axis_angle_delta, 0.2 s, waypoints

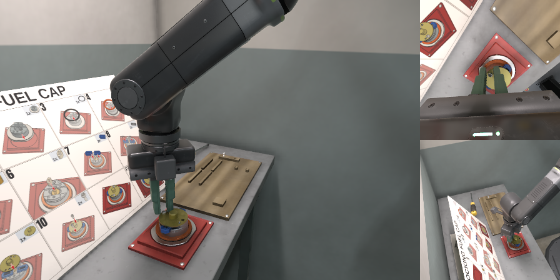R 599 148 50, 0 0 -100, -58 -81 0, 13. Base. Camera 295 455 344, 51 -78 -35, -83 -56 2

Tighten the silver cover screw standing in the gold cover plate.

position: 0.1 0.3 0.0; rotation: 0.00 0.00 1.00 25.9
